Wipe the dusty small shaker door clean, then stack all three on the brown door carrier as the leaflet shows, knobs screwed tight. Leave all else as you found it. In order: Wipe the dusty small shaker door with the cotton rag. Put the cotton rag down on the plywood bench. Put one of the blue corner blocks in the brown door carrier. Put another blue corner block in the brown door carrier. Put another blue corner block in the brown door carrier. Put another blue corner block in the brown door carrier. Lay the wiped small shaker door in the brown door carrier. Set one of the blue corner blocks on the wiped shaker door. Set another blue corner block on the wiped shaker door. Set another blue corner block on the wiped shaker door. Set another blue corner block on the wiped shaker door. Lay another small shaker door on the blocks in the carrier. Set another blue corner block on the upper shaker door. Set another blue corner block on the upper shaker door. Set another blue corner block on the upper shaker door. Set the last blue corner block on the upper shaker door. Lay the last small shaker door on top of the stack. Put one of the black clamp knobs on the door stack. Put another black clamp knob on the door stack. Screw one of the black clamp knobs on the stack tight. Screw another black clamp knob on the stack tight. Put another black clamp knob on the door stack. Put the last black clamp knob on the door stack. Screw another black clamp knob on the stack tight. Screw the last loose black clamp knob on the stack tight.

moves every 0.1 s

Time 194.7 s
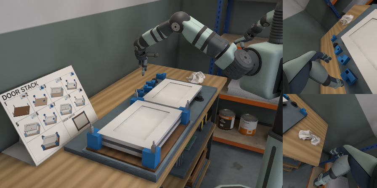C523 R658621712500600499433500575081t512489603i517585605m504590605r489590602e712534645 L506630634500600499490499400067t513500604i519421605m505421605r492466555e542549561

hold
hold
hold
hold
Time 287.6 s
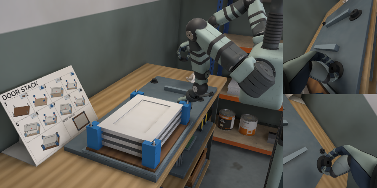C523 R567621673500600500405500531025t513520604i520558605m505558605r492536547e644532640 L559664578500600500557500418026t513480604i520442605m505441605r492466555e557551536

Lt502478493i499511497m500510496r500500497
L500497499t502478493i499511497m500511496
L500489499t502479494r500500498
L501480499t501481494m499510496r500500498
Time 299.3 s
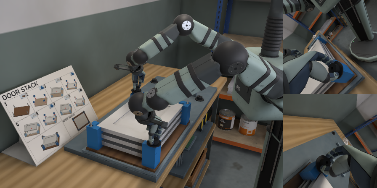C523 R499635585500600500530500595025t515520604i520558605m505557605r492536547e547553558 L516634468500600500458500409025t512480604i520442605m506442605r492464547e562549436

R503499496499547501500t497514497i499493499e483552472 L503500499501538500500
R503499495498547501500e487548486 L502500499500539500500
R503499494498550500500t498513497i499495499m500496499e489539504 L502501499500541500500
R504499495498552500500t498511497e492526522 L502500500500543500500
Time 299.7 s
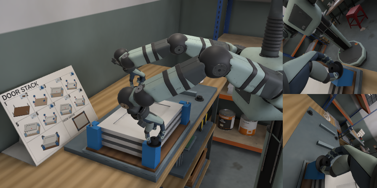C523 R499635585499600500590501543025t514520605i521557606m505557605r492536547e541571553 L516634468500600500411500455025t512480604i520442605m506442605r492464547e556555446

R504499496499553499500t497509498i498496499m500497499e495515535 L502500499500544500500
R504499496498554499500t497507498i499497499m500498499e498508540 L502500499500543500500
R504498496498554500500r500500501e501502541 L502500499500543500500t501491498i499505499
R503497498499540500500t500504499i500499500m500499500e502501530 L503500498500532500500t500495499i500502499m500502499
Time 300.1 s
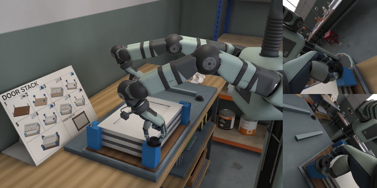C523 R499635585500600501594501467026t510517604i520556605m506556604r492536547e540573568 L516634468500600500402500517025t512480604i520442605m506442605r492464547e554558462

R503497498499519500500t504501500i500501500m500501500r500500499 L503500497500515500500t501500500i500499500m500500501
R503497497500492500500r500500499 L502500496500490500500t499500500m500499500
R503497497500466500500t505501500i500502500m500502500 L502500496500464500500t499500500i500499500m500499500
R502498497500451500500t502501500m500502500 L502500497500450500500t500501500i500499500m500499499
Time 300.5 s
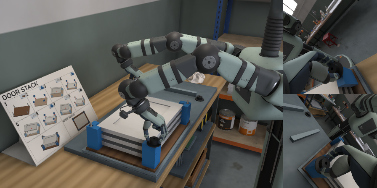C523 R499635585500600500596500473030t514515605i520558605m506557604r492536546e541570568 L516634468500600500400500507029t512482605i520441605m506441606r492464547e554558459

R502498497501447500500t501500500i500503500m500503500 L502500498500446500500i500498500m500498500
R502498498501446500500t500497500i500505500m500505500 L502499500500446501500t501503500i500496500m500495500
R502498500500446500500 L502498501500446501500
R501499500500446500500t500499500m500503501r500499502 L502498501500446500500
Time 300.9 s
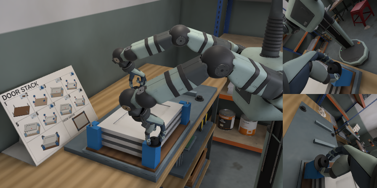C523 R499635584500600500586500550036t514514605i520562605m506562604r492536546e545559553 L516635467500600500426500433035t513484605i520438605m506436606r492464547e558553441

R501499500501447500500t499501500r500499504 L502499500500446500500r500501504
R501499500501447501500r500498505 L501499500500447500500i500499500m500501500e524483466
R501499500501447501500r500499505 L501499500500446501500r500501505
R501499501501448501500r500499504e519474494 L501499501500447501500r500501505
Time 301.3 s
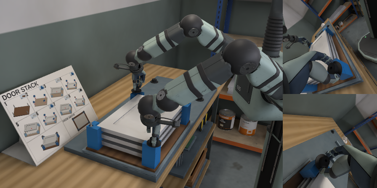C523 R500635584500600500525500597037t513515605i520564605m506563605r492534552e554547541 L517634467501600500497500400036t513485605i520437605m506436606r492465551e569545427

R501499501501447500500e516471514 L501499501499446500500
R500499502501447500500r500500501 L500499501499446500500
R499500501501446500500 L500499501499446501500
R499500500501447500500i500498500 L500500500500447501500
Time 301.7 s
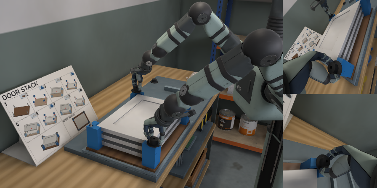C523 R500635585501600500448501585037t513515605i520565605m505563605r492534554e561536547 L517634467501600500571499429037t513485605i520436605m506436606r492466555e578537424

R500499500500449500500 L500500499500448501500
R501499501500450500500 L500499500499449500500e494489534
R501500502500451500500 L500499501499451500500e488495537
R501500501501450500500 L500499500499450501500
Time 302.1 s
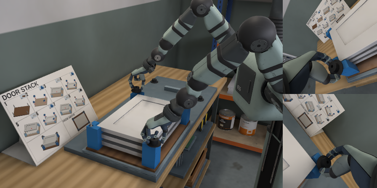C523 R500635584501600500407501536037t513515605i520563605m505564606r492534554e564530562 L517635467501600500599499488037t513485605i520436605m506436606r492466555e576532437

R501499501501450500500i500501500 L500499500499450501500
R501499501500449500500 L500499501500448500500
R501500500500448500500 L500500501500447500500
R502500499501446500500r500500501 L501500499499446500500e484520542
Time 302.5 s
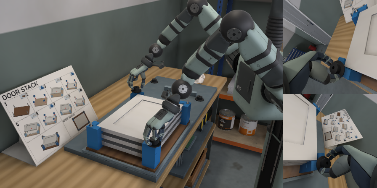C523 R499634584500600500407500463036t513515605i520564605m506563605r492534554e562534582 L516634467500600500581500559036t513485605i520436605m506436606r492466555e570533461

R502500499501446499500 L501500499499445500500
R501499498501447499500t499503500i500497500m500497500r500500501 L501500499500445500500t500497500i500502500m500503500
R501499498500447500500t499506500i500495500m500495500r500500501 L501500499500446500500t500494500i500504500m500506500
R502500499500453500500i500495500m500495500 L501500499500453500500t500499500i500504500e488529527
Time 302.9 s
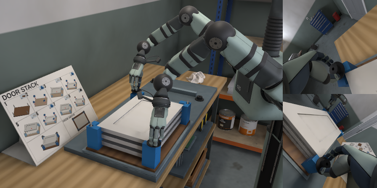C523 R499634584500600500462500408034t513516605i520562605m506562605r492534555e556548593 L517634467500600500513500599035t512485605i520437605m506438606r492466555e562544473

R502500500501473500500t500501500i500499500m500499500 L501500500500473501500i500504501m500504500
R502499499t500508498i499498499m500497499r500500499 L501500498500491501500t502496499i499500500m500501499
Rt501515496i499494498m499493497r500500497 L502500497500499500500t501487498i499504499m499506498r500500499
Rt501511497i499496499m500495498 L502499498t502477494i499509497m499510496r500500498
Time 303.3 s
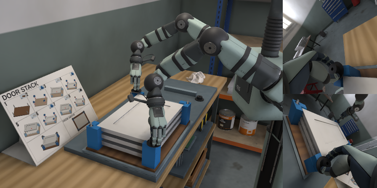C523 R499635585500600501495501400027t512519604i519557604m505559605r492534554e553554595 L516635468500600500478500598028t513483604i519441605m505443605r492466555e561548477

Lt502473492i499511497m499511496
R502498497499507499500t502513497i500497500m500493498r500500498 L502499497500507500500t502476492i499508498r500500498
R502498496499526500500t502514496i500496499r500500498 L502499496500527500500t502479493m500510496r500500498
R502498497500544501500t502516496i500495499m499492497r500500498 L502499496500546500500t501481495i500506499m501508497r500500498
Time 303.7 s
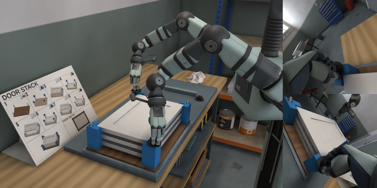C523 R499635585501600500486500401026t512520604i520557605m505559605r492534552e555550594 L516635468500600500487500599024t513480604i519443605m504444605r492466553e563545475

R502497498500553501500t503518495i499495499m500492497r500500498 L502499496501554500500t500483496i500505499r500500498
R501497498500554500500t503519494i499494498m500490496r500500498 L502499497501554500500t499485496i500504499m500506498r500500498
R501498499500554500500t504518495r500500498 L502499498500555500500t498487497i500503499m500504499r500500498
R501497499500554501500t504517495r500501498 L502499498500555500500t497489498i500502500m500503499r500500498
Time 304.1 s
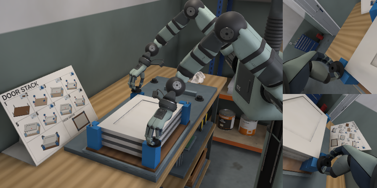C523 R499635585501600500416500446025t512521604i520557604m505560605r492534549e562536583 L516634468500600500568500573025t515481604i520443605m505444605r492466550e570534465

R501497499500553501500t503516496m500490497 L502499498501553500500r500499498
R502497499500552501500t503515496i499494499 L503500498501553500500i499503499e510493446
R502497498500551500500r500501499 L503500498501552500500t496491498i499504499m500505498e511496453
R502497498500549500500t502513497m500490497 L503499498501550500500t496493498r500499499
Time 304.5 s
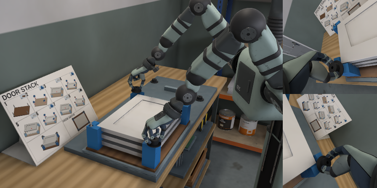C523 R499635584501600499402501519025t513522604i520558605m505561606r492535548e564530565 L516635468501600500600499505025t515480605i520441605m506443605r492465548e576529445

R502497499500550501500t502511497 L503499499501551500500
R502497499500552501500t502510498m499491497r500501500 L503499499501552501500t497492498i499506499m500507498
R502497498500553501500t502509497i498494498 L503499499501554501500t498490497m500508497r500499500
R503497499500554500500t501509498 L503499499501555500500t498489497i499507498
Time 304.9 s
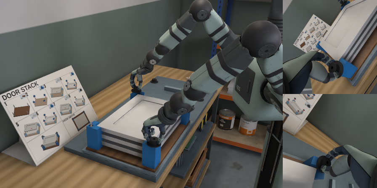C523 R499635585500600499441501581025t514522604i520559605m505561606r492536547e562535548 L516634468501600500576499435025t513479604i520441605m506442605r492464547e578535427

R504498499500554500500t501508498m500491497 L503499499501555500500t499489497m499509497
R504498499500554500500t500510497i499492498m500490496 L503499499501555501500
R504498498500555500500t500513496i499490498 L503499499501555501500t500488497i499508499m500510497
R504498498500555500500t499514496m500490497 L503499499501555500500t500487496i499508498
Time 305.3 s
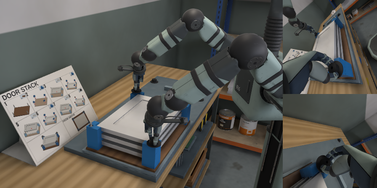C523 R499635585500600499506501600025t515522604i520559605m505560605r492536547e554545546 L516635468500600500517500401025t512479604i520441605m505442605r492464547e570543428

R505498498500555500500 L503499498500556500500m500511496
R505498497499554500500t498514496 L503499498500555501500t501487497m500510496
R505498497499554500500t497513496m500492497 L503499498501555500500
R505498496499554500500 L503499498501555500500
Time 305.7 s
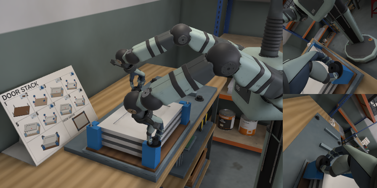C523 R499635585500600500576500565024t516522604i521558605m505558605r492536547e544561552 L516635468500600500440500420025t511479604i520442605m505442605r492464547e559552440

R505498495499554500500t497512496i498493498m501495498e487536529 L503499497501554500500
R505498496499554500500i498494498e493522537 L503499497500554500500
R505498496499554500500t496513497e497514540 L503499497500554500500t503487497i499506499m500509497
R505498496499553500500t497513497i499495499m500497499e500511537 L503499497500553500500t503488497i499505499m500508497
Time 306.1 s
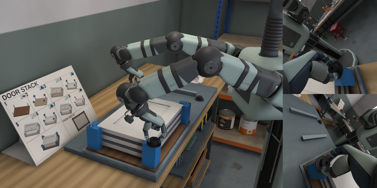C523 R499635585499600500598501483025t514519604i520557604m506557604r492536547e541570566 L516635468500600500400500498025t511480604i520442605m505443605r492464547e553558456

R504498496499537500500t500506499i500498500m500499500e501507526 L504499497500536500500t501495499i500502500m500503499
Rt502501500i500501500m500501500 Lt499500500i500499500m500499500
R503498495500486500500i500502500 L504500497501484500500
R503499496501461500500t503501500i500502500m500502500 L504500498501459500500t499499500i500498500m500498500
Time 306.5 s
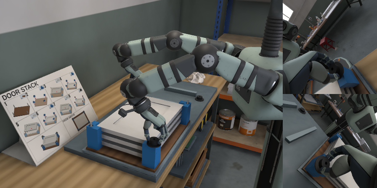C523 R499635585500600500592500461029t514516605i520558604m506558604r492536547e541570570 L517634468500600500402500521029t510483605i519442605m505442605r492464547e553558462

R503499497501449500500t501501499i500502500 L503500498500445500500t500499500i500498500m500498500
R502499498501447500500t500500499i500503500m500503500 L503500498500442500500t502500500i500497500m500497500
R502499499501446500500t499500499m500503500 L503499500500443500500t502501499m500497500
R502498500501446500500 L502498502500443500500
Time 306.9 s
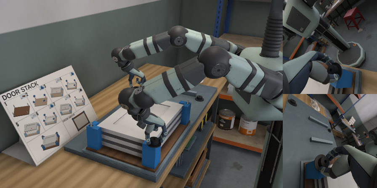C523 R499635584500600500593500536032t515516604i520561605m506561604r492536547e543561557 L517635467500600500417500444032t511484604i519439605m505439605r492464547e557554444

R502498500501447500500t500499500 L501498501500443500500t501501500i500499500m500498500r500501502
R501499500501447500500 L501499500500444500500i500499500m500498500r500501504
R500499500501447500500 L501499500500445501500i500498500r500501504
R500499500501447501500 L501499501499445501500t501500500r500501505
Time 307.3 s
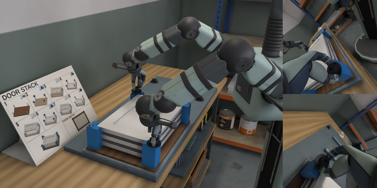C523 R500635584501600499539500592034t515516604i520563605m506562604r492536547e552550542 L517635467500600500487500401035t511485604i519438605m505437605r492465551e567545431

R500499501500448501500e519475494 L501499501499445500500r500501504
R500499501500447501500e516470517 L501499501500444500500r500501503
R499499501501447500500i500496500e514472526 L500499501500444501500
R499499500501446500500m500499500 L500499500499445501500
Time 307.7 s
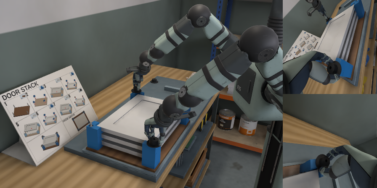C523 R500635585501600499462501593035t515515604i520564605m506562604r492536547e560537546 L517635468501600500565500424036t512485604i519437605m505435605r492466555e577536428

R500500500501447500500i500496500 L500500499499446500500m500502500
R501500500501449501500i500496500 L501500499499446500500e498487535
R501500500500451501500i500496499 L501500500499448501500e491496531
R501499500500453500500m500498499 L500499500499450501500m500502500e487501536
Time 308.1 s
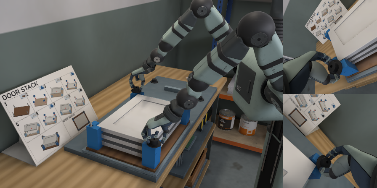C523 R499635584500600500409500541034t515515604i520561605m506563605r492536547e563531558 L517635467501600500600499493037t512485604i520435605m505436605r492466555e576530440

R501499500500452499500i500497499m500497499 L500499500500450501500i500502500
R502499500501449499500 L501499500500447501500i500502501
R502500501500447500500i500499500 L501499500499444500500m500499500
R502500501500446500500i500502501 L500500500499443500500
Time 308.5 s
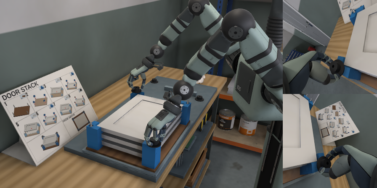C523 R499635584501600500405501469032t515515604i520559604m506562604r492536547e563533579 L517634467500600500576500565035t512485604i520437606m505437605r492466555e571532462

R501500500501446500500 L500500500499444500500r500500501
R501500499501446500500i500502500m500498500 L501500499500444500500i500499499
R502499498500447499500t498502501i499498500m500501501r500498508 L501500498500444500500t500497500i500505499m500503500
R502499498500447499500t498504500i499496500m500503501 L501500498500444500500t500496500i500506500m500505500
